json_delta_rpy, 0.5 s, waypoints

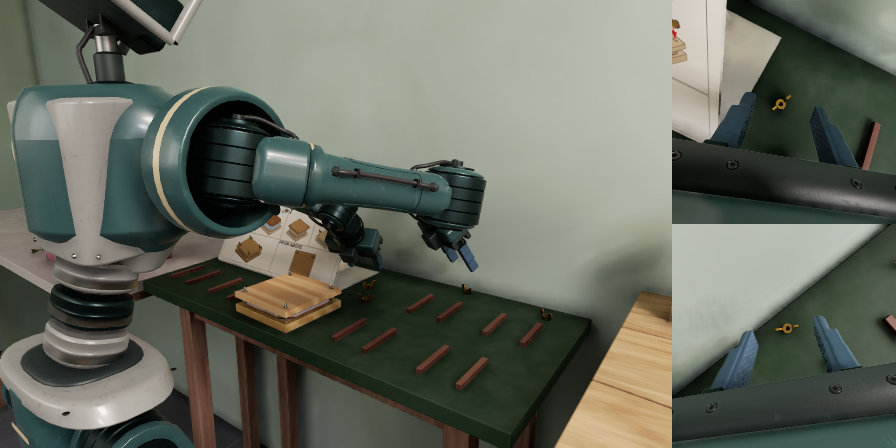R 649 -251 83, 52 -25 -82, -45 -90 -1, 58. L 529 -71 74, 66 18 -73, 25 -97 -1, 58. Base. Camera -314 -694 434, 74 62 -25, 64 -77 -2

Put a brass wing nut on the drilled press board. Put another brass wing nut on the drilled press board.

{"right": {"position": {"x": 0.4, "y": 0.4, "z": -41.1}, "rotation": {"roll": -0.1, "pitch": -0.6, "yaw": 0.0}}, "left": {"position": {"x": -1.0, "y": 0.5, "z": -32.9}, "rotation": {"roll": -0.1, "pitch": -0.1, "yaw": 0.3}}}
